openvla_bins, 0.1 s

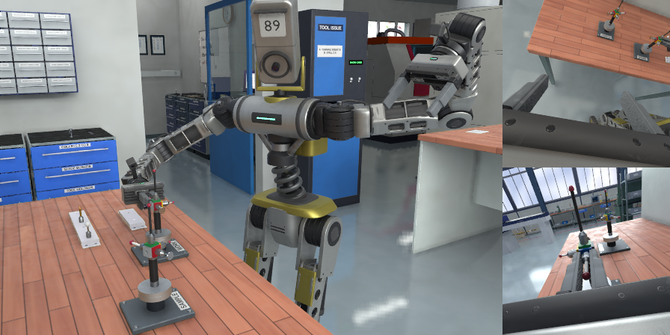R -262 90 1145, 48 20 -85, -88 11 -47, 12. L 331 -129 900, -61 79 -9, -46 -26 85, 110. Base. Camera 486, -1 -97 -23

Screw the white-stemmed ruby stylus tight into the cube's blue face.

128 128 128 128 128 129 20 128 128 128 128 128 128 255 128 128 128
